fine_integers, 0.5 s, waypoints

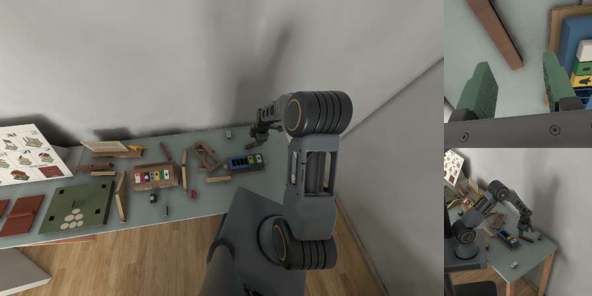R 474 193 91, -1 0 -100, -80 -60 1, 49. Base. Head 24 61. Camera 0 193 775, 45 20 -87, 40 -92 0
47439,19337,9089,28005,-14050,-191,4928,0,0,0,4113,10585

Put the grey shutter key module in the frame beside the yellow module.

60478,19197,6466,29591,-10497,-151,4967,6,0,2,4108,10583
